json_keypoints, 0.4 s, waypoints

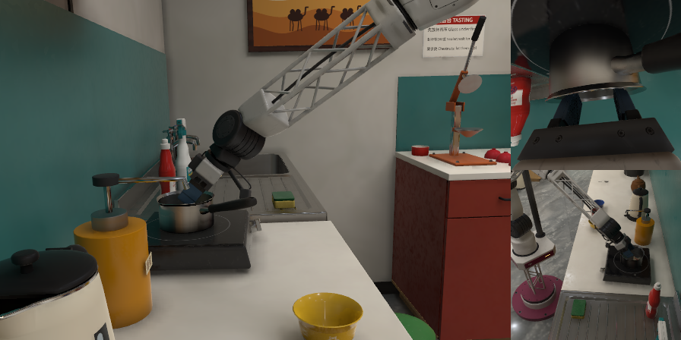R 848 332 139, 52 39 -76, -60 80 0, 52. Camera 43 965 392, 67 -72 -19, -73 -68 -3
{"arm": {"points": [785.7, 284.9, 229.8, 869.7, 303.5, 138.7, 826.4, 360.8, 138.8]}}

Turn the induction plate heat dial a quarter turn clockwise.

{"arm": {"points": [775.7, 276.4, 269.7, 860.0, 294.3, 178.9, 816.7, 351.6, 178.4]}}
